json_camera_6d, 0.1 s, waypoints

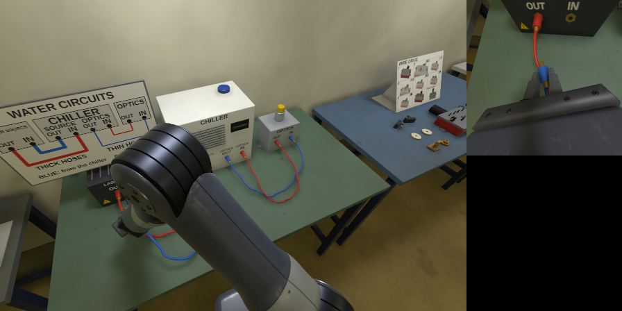R -339 206 740, -44 21 87, 68 -55 48, 19. Base. Camera 772, 0 -69 -72
{"arm": {"position": [-0.339, 0.206, 0.740], "rotation": [-0.583, -0.806, -0.103, 0.682, -0.555, 0.477], "gripper": 0.019}, "base": [0.000, 0.000, 0.000]}

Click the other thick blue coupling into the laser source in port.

{"arm": {"position": [-0.341, 0.159, 0.813], "rotation": [-0.328, -0.938, -0.112, 0.886, -0.347, 0.309], "gripper": 0.000}, "base": [0.000, 0.000, 0.000]}
